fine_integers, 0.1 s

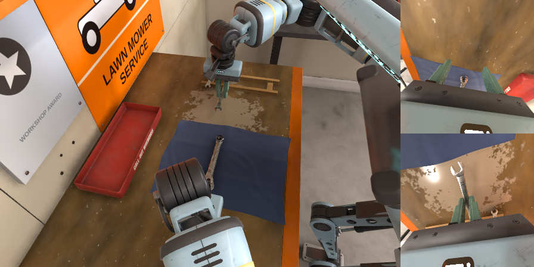R 565 -234 907, 1 0 -100, 100 1 1, 11. L 520 216 945, 0 -18 -98, 100 1 0, 72. Base. Camera 420 443 1518, 21 -61 -76, -96 -27 -5
56533,-23382,90685,22096,22217,107,1114,51975,21641,94465,21139,21389,-1921,7200,0,0,0

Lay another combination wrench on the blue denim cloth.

55749,-17381,90785,22103,22230,133,0,51938,21654,94518,21129,21386,-1924,7200,-1,-11,-1
